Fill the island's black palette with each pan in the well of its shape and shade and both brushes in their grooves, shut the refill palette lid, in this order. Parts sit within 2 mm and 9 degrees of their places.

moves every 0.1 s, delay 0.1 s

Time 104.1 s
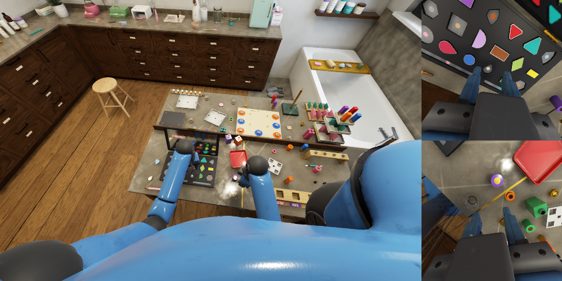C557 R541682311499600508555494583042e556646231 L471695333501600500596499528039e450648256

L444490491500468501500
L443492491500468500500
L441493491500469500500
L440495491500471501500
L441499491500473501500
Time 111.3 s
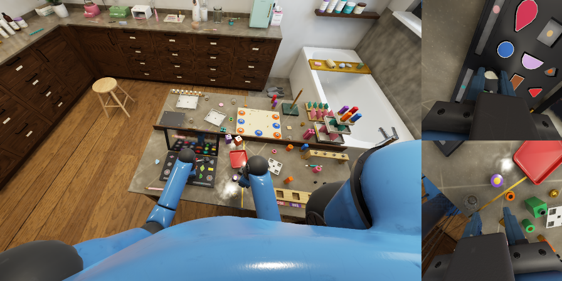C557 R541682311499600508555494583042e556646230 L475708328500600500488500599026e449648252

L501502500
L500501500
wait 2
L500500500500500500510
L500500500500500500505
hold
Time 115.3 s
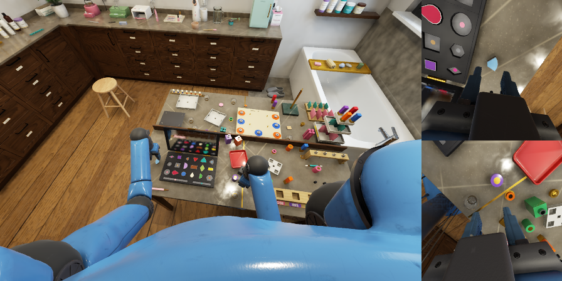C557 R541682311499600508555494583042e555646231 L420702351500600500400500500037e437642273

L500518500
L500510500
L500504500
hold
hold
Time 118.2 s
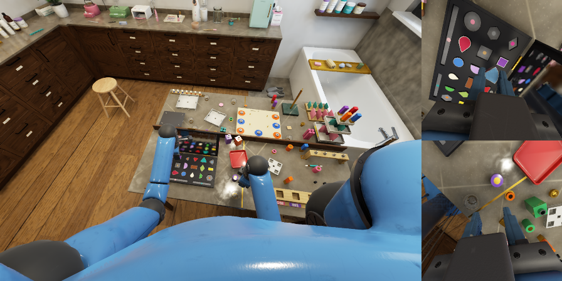C557 R541682311499600508555494583042e556646230 L456692350500600500496500600024e447643271

L530504499500544500500
L530505499500545499500
L531505499500545499500
L532505499500545500500
L533505499500544500500
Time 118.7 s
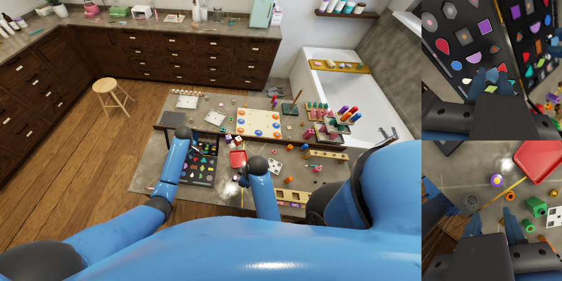C557 R541682311499600508555494583042e556646230 L473695349500600500573500569024e453643272

L535505500500544500500
L537505500500544500500
L539506499500542500500
L540505499500538499500
L533505499500528499500
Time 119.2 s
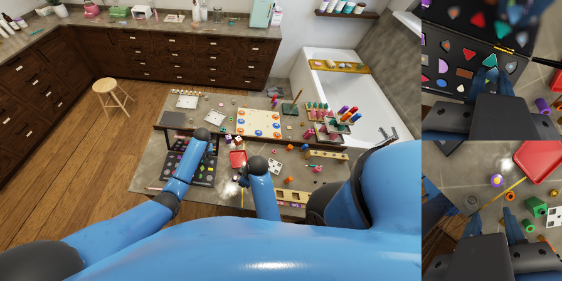C557 R541682311499600508555494583042e556646230 L493698349500600500600500493024e460640275

L524503499500518500500
L513501499500509500500
L504500500
hold
hold
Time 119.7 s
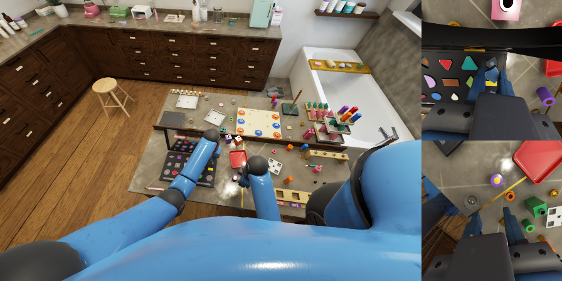C557 R541682311499600508555494583042e555646230 L502699348500600500595500470024e465638278

L499505500
L499512500
L500517500
L500519500
L500515500
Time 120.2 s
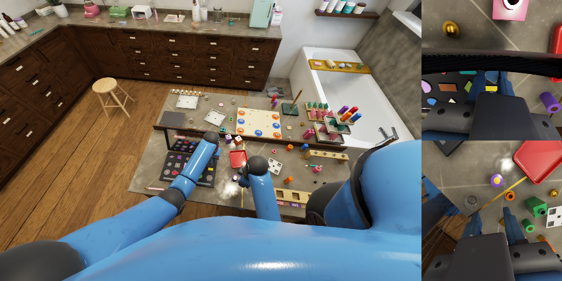C557 R541682311499600508555494583042e555646230 L502705348500600500595500470024e465638278

L500509500
hold
L500501500
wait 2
L500499500500500500510
L500499500500500500505
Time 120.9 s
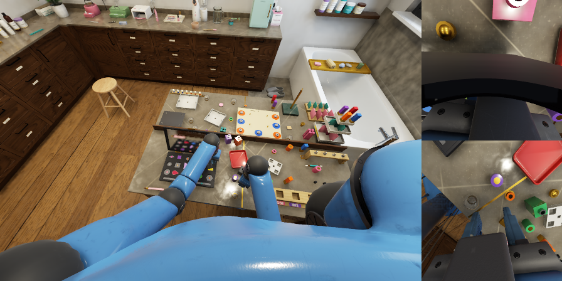C557 R541682311499600508555494583042e556646230 L502709349500600500595500470024e466637279

hold
hold
hold
hold
hold
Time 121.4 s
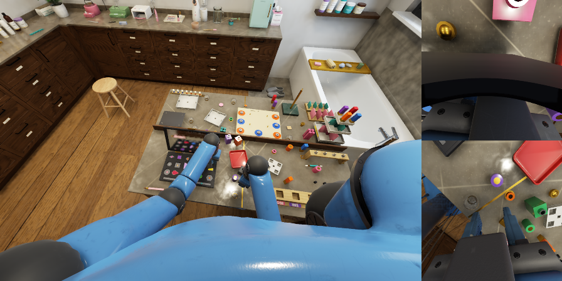C557 R541682311499600508555494583042e556646230 L502709349500600500595500470029e466637279

hold
L499491499
L495482496
L483479486501497500500
L470478476502495499500
L461477469503493499500
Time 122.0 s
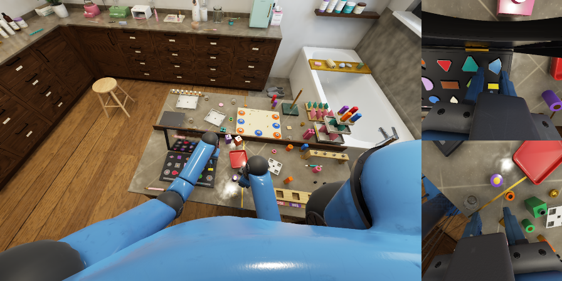C558 R541682311499600508555494583042e555646230 L498702346500600501596500472029e462640274

L458477466504491499500
L457477466504490499500
L457477466504491499500
L459479468504492499500
L463481470503493499500
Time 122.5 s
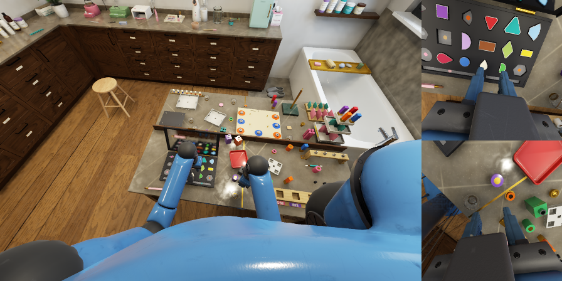C557 R541682311499600508555494583042e556646231 L476689329502600509599499487029e449649250

L472485477501495500500
L482490486500497500500
L491496494500499500500
hold
hold
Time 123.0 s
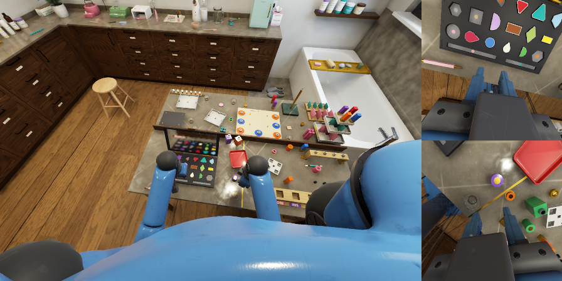C557 R541682311499600508555494583042e556646231 L463682318503599512600497494029e445650238

hold
hold
B500502499
B499505496
B497509494
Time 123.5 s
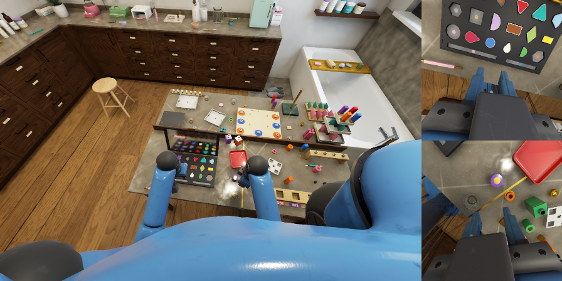C557 R541682311499600508555494583042e555646230 L463682318503599512600498494029e444650237

B496513491
R499499499500500500500 B496517489
B495520486
B493523484
B493526482
